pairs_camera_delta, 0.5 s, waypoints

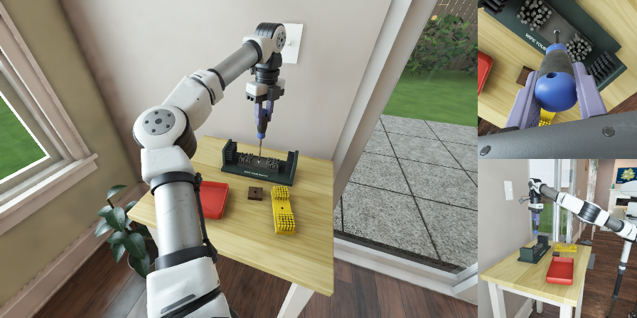R 79 -129 627, 0 78 63, 82 -36 44, 32. Base. Head -14 38. Camera 503, 0 -78 -62

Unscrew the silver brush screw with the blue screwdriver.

position x=+1 y=+0 z=+3 rotation rx=-0.3 ry=-53.2 rz=-42.7 grip=-9 | base forward=+0 left=+0 turn_left=+0.0 | head pan=+0.1 tilt=+0.0
